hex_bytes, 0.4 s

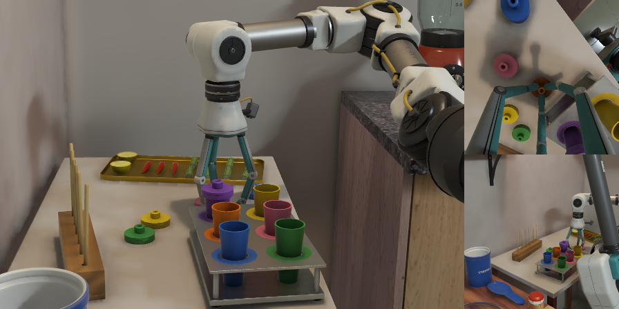R -13 476 1280, 0 100 0, 34 0 -94, 15, tips 0 -13 200, 11 6 200, -13 7 200. Camera 1301, 0 28 96, 100 -1 0

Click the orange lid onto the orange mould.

800801792800800800FFF80086A7C97687AF7B388C7AC7BF
